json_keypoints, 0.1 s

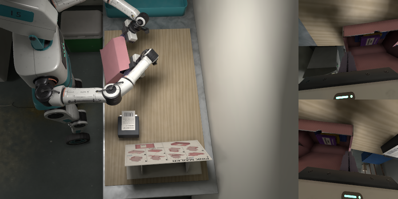R 425 -114 136, -62 0 -79, -2 -100 2, 2. L 425 114 136, -61 -1 -79, 3 -100 -1, 2. Base. Camera 380 -797 1616, 11 33 -94, 98 -20 4
{"right": {"points": [499.2, -113.6, 231.1, 425.6, -102.8, 136.3, 425.1, -124.7, 136.7]}, "left": {"points": [498.6, 114.6, 231.0, 425.2, 102.8, 136.2, 424.6, 124.7, 136.5]}, "base": [0.0, 0.0, 0.000]}

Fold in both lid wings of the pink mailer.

{"right": {"points": [498.8, -114.1, 230.5, 425.7, -93.8, 135.4, 424.5, -133.7, 136.2]}, "left": {"points": [498.7, 114.2, 231.4, 425.2, 103.6, 136.6, 424.6, 123.6, 137.0]}}
